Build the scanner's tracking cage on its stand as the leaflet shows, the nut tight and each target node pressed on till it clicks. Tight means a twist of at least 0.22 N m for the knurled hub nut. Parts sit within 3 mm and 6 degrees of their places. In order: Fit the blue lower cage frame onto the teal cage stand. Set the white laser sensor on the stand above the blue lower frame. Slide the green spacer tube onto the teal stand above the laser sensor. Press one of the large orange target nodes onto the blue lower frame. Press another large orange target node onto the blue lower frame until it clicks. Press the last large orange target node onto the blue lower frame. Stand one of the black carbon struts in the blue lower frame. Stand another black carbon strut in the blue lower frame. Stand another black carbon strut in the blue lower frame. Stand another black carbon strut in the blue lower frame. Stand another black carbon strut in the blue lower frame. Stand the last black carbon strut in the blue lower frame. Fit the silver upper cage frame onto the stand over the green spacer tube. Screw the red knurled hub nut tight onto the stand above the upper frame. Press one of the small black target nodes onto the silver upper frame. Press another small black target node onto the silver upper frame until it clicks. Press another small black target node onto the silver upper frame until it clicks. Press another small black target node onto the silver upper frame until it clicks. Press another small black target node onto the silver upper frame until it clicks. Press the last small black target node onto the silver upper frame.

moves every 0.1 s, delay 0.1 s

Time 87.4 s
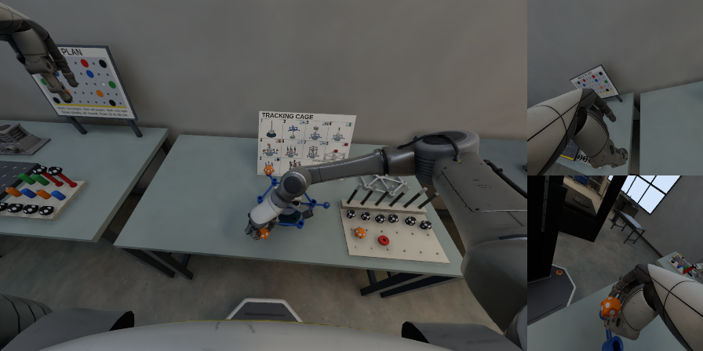C550 R501655316499600499409499459031t515527633i526574635m507574635r489547560e601572323 L401544348500600500546500411035t513484634i516413636m507453580r489457571e354515260

Rt504534488i498483495m500483494
R502506500t501512498i499494499m500494499
R502501500t500499500i500501500m499500500
R502497500m499500500
R501494499m500500499
R501494499t500499500i499500500m500500499
R501495498t500498500i500503500m500502500
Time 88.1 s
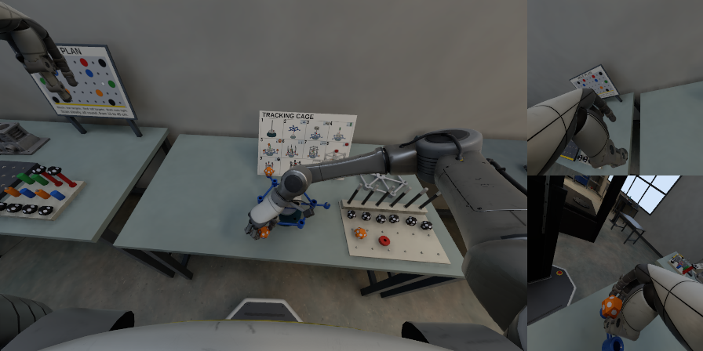C550 R501653316499600498409499459036t514524634i526577636m506577635r489547560e602571322 L401544347500600500546500411035t513484634i516413636m507453580r489457571e354515258

Rt499494500i500507500m500507501r500499503
Rt499492500i500509500m501510501r501497507
Rt499494500i500505500m501507500r501497507
Rm500502500r500498507
R501498499t500500501m500499500
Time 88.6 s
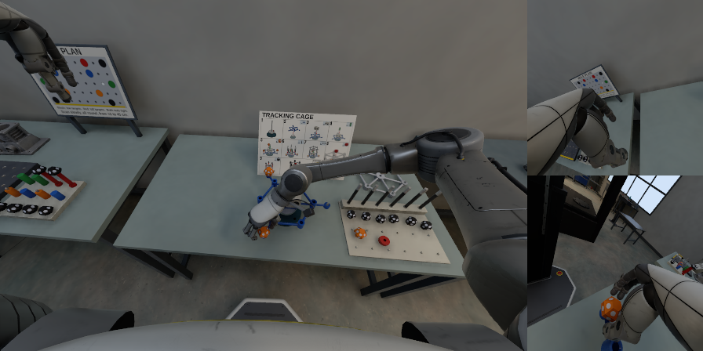C550 R501652316499600498409499459053t513516633i526585636m507586635r489543568e602570322 L401544347500600500546500411035t513484634i516413636m507453580r489457571e354515258

R502491499r500500503
R503482499t500501500
R509474499500498500500
R518470500500496500500
R532475501500494500500
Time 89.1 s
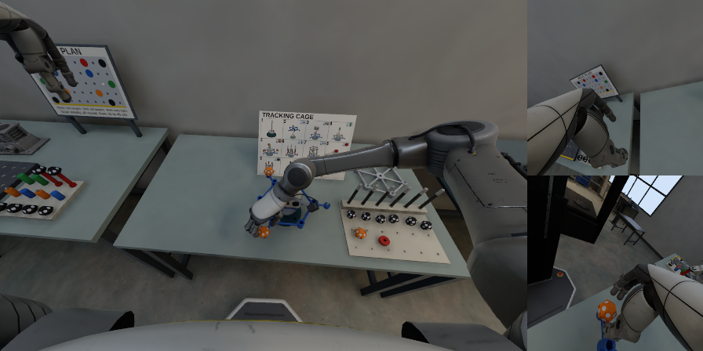C550 R505643316499600499410499457052t513517634i526585636m507585635r489543571e606564322 L401544347500600500546500411035t513484634i516413636m507453580r489457571e354515258

R544484502500492500500
R552495502500491499500
R555503502500490499500
R556509502499490500500
R555513502499490500500
